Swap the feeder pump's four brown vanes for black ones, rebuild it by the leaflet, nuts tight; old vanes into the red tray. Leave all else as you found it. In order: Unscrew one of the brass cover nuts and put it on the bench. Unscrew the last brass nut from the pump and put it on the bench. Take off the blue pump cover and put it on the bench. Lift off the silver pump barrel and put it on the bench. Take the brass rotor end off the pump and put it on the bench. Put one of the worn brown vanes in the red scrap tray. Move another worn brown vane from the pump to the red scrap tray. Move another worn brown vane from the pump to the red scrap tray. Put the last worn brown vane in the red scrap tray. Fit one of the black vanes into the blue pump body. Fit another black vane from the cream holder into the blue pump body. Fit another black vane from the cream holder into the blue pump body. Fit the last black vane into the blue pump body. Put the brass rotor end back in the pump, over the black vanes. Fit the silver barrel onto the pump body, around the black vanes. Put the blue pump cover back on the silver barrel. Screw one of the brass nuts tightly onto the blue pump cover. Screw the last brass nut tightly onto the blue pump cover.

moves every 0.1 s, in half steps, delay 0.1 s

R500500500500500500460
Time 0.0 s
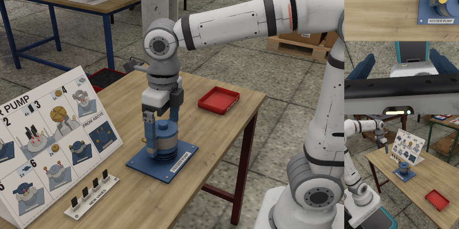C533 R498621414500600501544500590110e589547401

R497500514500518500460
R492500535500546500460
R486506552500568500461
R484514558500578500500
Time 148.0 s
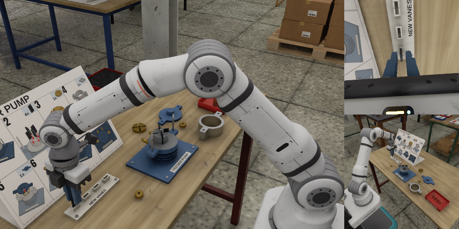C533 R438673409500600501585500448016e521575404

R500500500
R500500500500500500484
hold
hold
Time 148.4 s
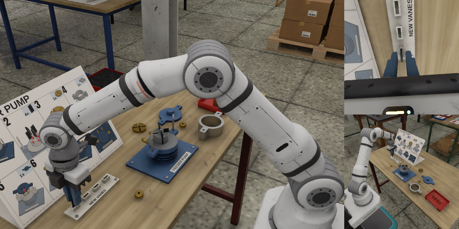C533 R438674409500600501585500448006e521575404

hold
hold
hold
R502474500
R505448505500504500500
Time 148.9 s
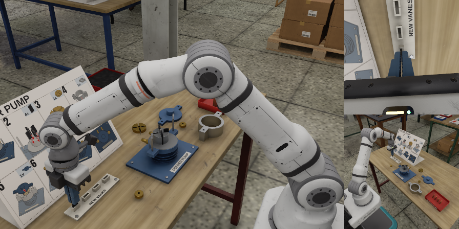C533 R438673409500600501585500448003e521574404

R521426524500512500500
R541424545500522500500
R562430566500528500500
R576440580500530500500
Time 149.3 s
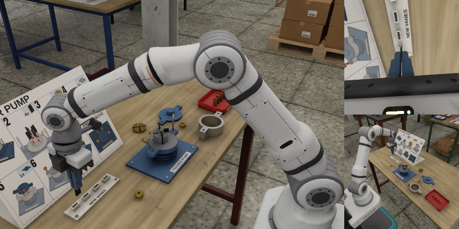C533 R443659415499600500579501439003e532566407

R580450587500530498500
R582454587500530498500
R582456587500530498500
R584454588500532498500
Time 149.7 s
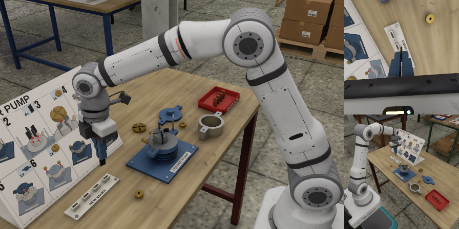C533 R460649432500600500564500423003e546558412

R584454590500532498500
R582456589502530499500
R582458589502530500500
R582470587500530500500
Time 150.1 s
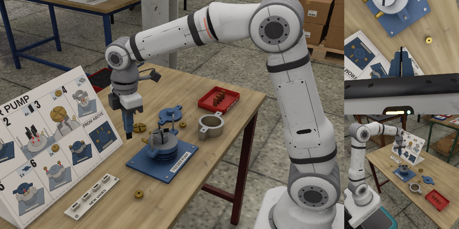C533 R477640450500600501546501411003e559553415

R571508574500530498500
R552546558500526498500
R528562531502520499500
R512552511502512500500
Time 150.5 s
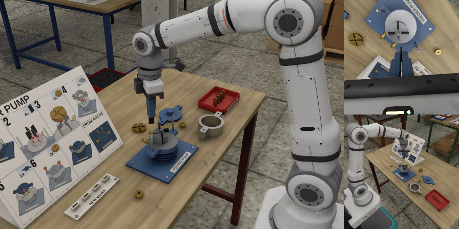C533 R490643464500600500527500404003e563552418

R502530500
R500512500500502500500
hold
hold
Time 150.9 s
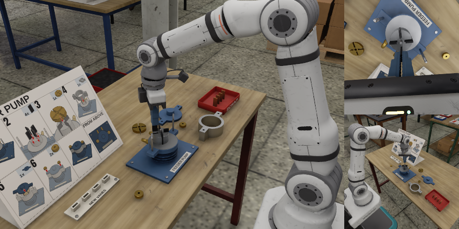C533 R491649465500600501523501403003e562553418

hold
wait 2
R500504500
R500508500
R500510500
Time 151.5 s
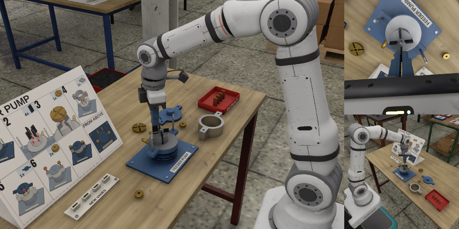C533 R491649465500600501523501403003e562553418

R500510500
R500510500
R500510500
hold
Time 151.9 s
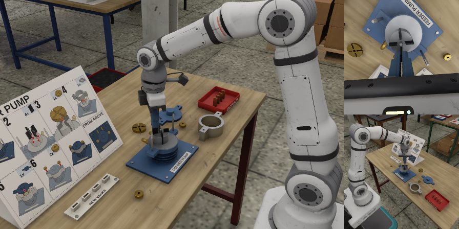C533 R490652465500600501523501403003e561553419

hold
hold
R500518500
R500532500
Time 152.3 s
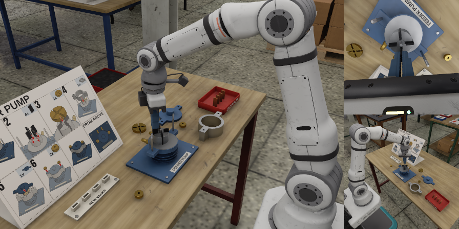C533 R490653465500600501523501403003e560553419

R500532500
R500518500
R502508499
R500502498500500500510
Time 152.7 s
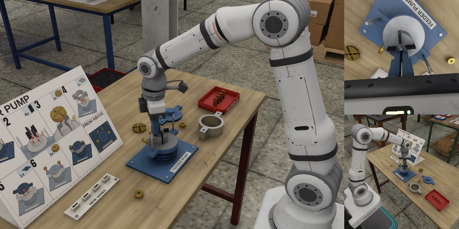C533 R491658465500600501523501403003e559554420

R500500500500500500509
hold
hold
R500498500
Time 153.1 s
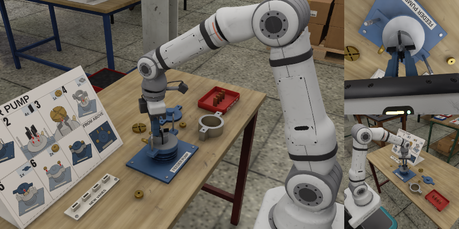C533 R490658465500600501523501403012e559554420

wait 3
R500474500500496500500
R500448502500490500540
R495422513500478500540
R487420530500468500540
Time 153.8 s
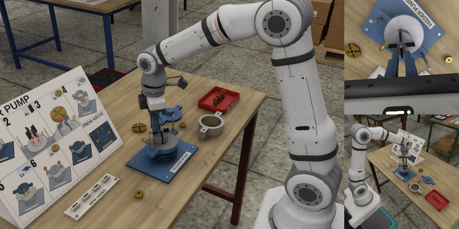C533 R490651465500600501528501404015e561553419

R474460559500464500540
R464514584500462500537
R456554599499460498500
R456564599500460500500
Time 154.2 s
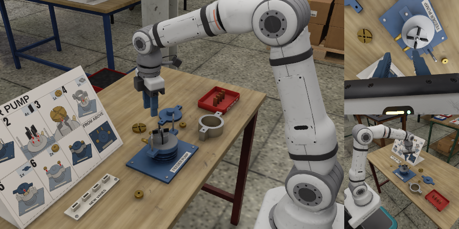C533 R485646478500600501552501415051e553558428

R461568596500460500500
R464572590502462500500
R467584578502462500500
R474588559501464502500
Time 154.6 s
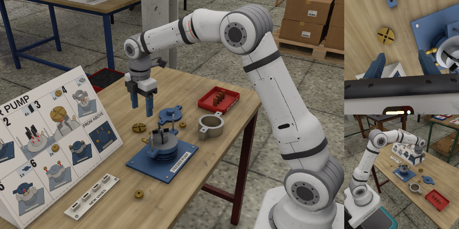C533 R477660497501600500574500432066e541570442

R485580536500470502500
R492564517500478500500
R499536504502488500500
hold
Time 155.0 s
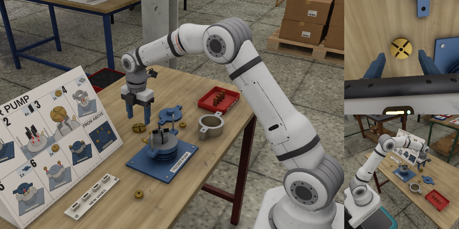C533 R474675504501600500585499448066e536577448

hold
hold
R500522500
R500540500
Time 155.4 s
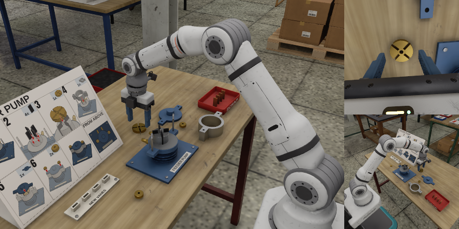C533 R474675504500600501586500448066e536577448

R500538500
R500518500
R500504498
R500502500
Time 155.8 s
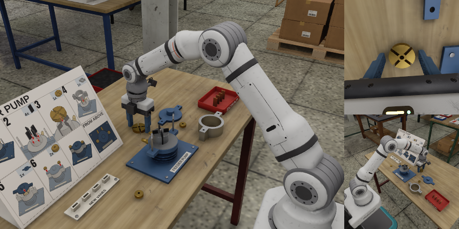C533 R474682504500600501586500448066e535579449

hold
R500500500500502500460
R502498500500502500460
R500498500500500500460
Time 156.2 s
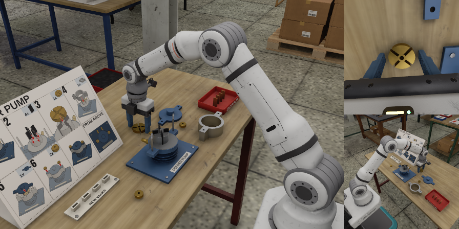C533 R474682504500600501585500448059e535579449

R500500500500500500460
R500500498500500500490
R500500498500500500490
R500500500500500500490
hold
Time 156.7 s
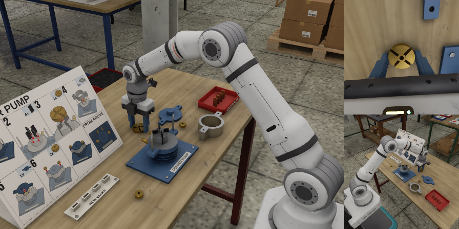C533 R474682504500600501585500448051e535579449

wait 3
R500472500
R500442500
R503410497
R507396489
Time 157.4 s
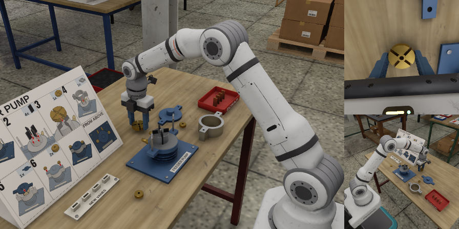C533 R474674504500600501585500448051e537576447

R519398465
R533412438
R547434417
R551450405
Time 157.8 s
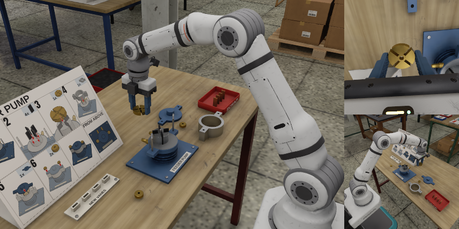C533 R479655495500600501585501448051e547564436

R554460402
R555466400
R553480406
R547500417
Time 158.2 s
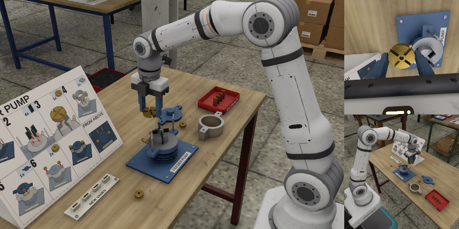C533 R489648475500600501585501448051e560554422

R531520446
R514532475
R503524495
hold
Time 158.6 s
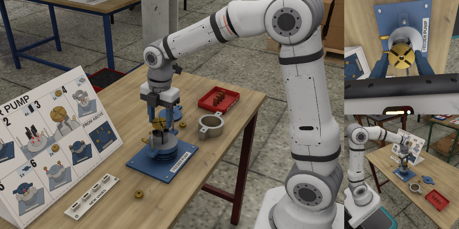C533 R495652466500600501585500448051e563552418

hold
hold
hold
hold
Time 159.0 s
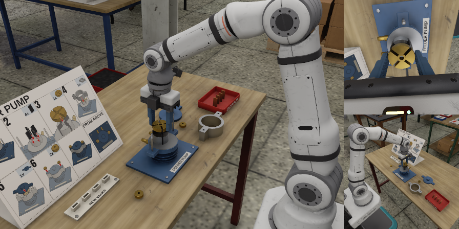C533 R495652466500600501585501448051e563552418

hold
R500504500
R500508500
R500510500
R502508500500498500500
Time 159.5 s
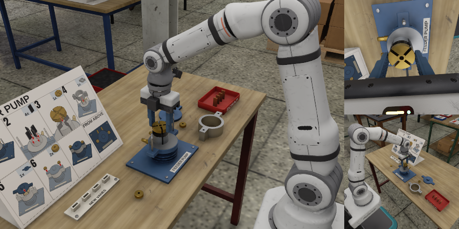C533 R495654466500600501585500448051e563553419

R502508500
R500506500
R500504500
hold
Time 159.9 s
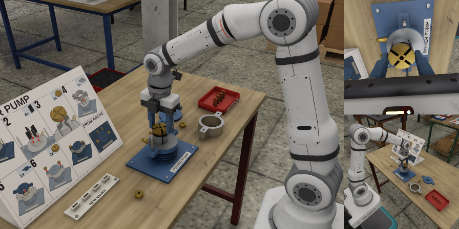C533 R495656466500600501586500449051e562553419

hold
hold
R500504500
R500510500
R500510500
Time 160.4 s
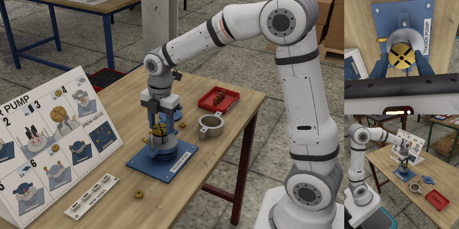C533 R495656466500600501586500449051e562553420

R500506500
hold
R500502500500500500515
R500502500
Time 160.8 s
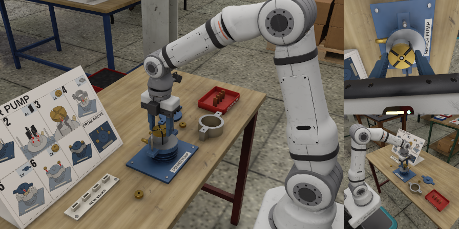C533 R495657466500600501586501449051e561553420

hold
hold
R500494500
R500470500
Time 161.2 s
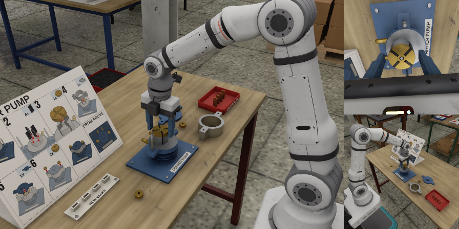C533 R495658466500600501586500449066e561553420

R503442503500500500540
R524424520500500500540
R550428541500500500540
R577462564500500500535
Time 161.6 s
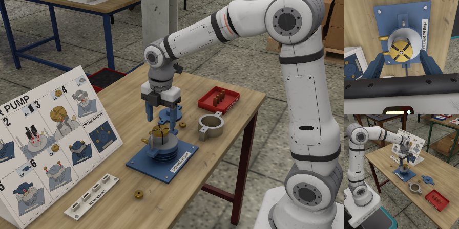C533 R498646468500600501586501449079e568551417

R593502578
R599526585
R601532586
R603536584
